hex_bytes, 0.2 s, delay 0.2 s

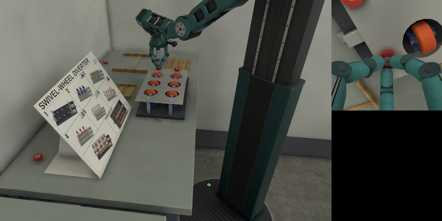R -33 517 1230, -1 100 -1, -89 -1 -46, 10, tips 0 -13 152, 12 7 154, -11 7 154. Base. Camera 632, 0 55 84, 100 -1 0

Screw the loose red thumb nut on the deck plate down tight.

8077F87FE80E8022E4EF3800800800800800800800800800800800800
